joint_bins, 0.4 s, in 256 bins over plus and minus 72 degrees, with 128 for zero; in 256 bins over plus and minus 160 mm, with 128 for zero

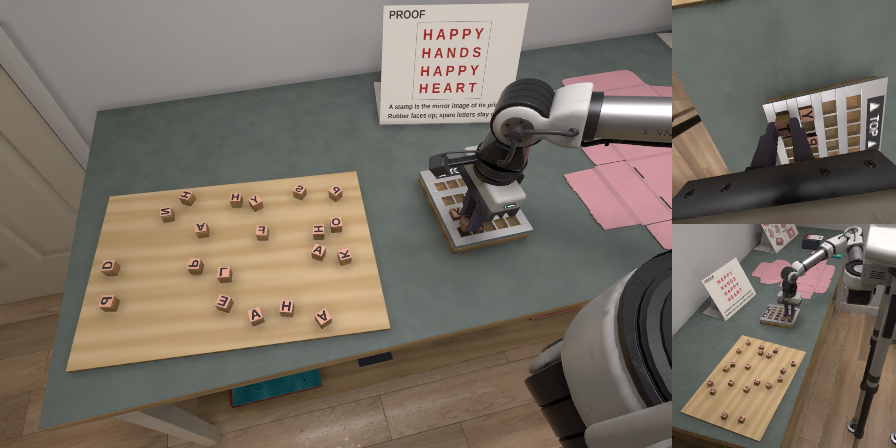R joints 84 104 -101 135 -88 73 -40, 560 -106 72, 0 1 -100, 100 0 0, 19. Torso joints 662. Base. Camera 244 208 612, 55 -13 -83, -24 -97 0

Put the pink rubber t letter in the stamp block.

126 127 125 128 125 127 130 0 128 128 128 128
